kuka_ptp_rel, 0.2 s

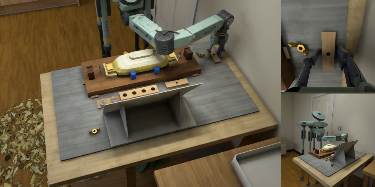R joints -6 99 -86 101 -80 93 -70, 499 427 33, 0 0 -100, 4 100 0, 56. Torso joints 579. Base. Camera 1520 -328 1120, -60 18 -78, 28 96 1

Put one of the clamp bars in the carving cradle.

PTP_REL {A1 -0.01, A2 -0.04, A3 -0.07, A4 -0.02, A5 -0.02, A6 0.00, A7 0.00}
GRIP(26.3)
